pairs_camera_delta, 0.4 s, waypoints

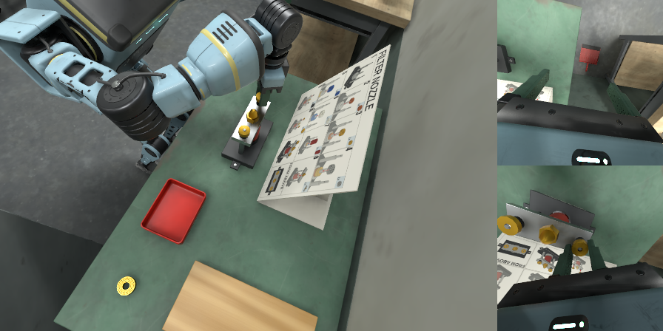R 35 -184 661, -10 43 90, -17 -90 41, 29. L 98 -468 742, -10 43 90, 42 -80 43, 110. Base. Camera 650, 10 -43 -90

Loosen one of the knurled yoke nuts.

R: position x=-1 y=+1 z=+0 rotation rx=-1.8 ry=+7.4 rz=+15.4 grip=+10 | L: position x=+0 y=+0 z=+0 | base forward=+0 left=+0 turn_left=+0.0
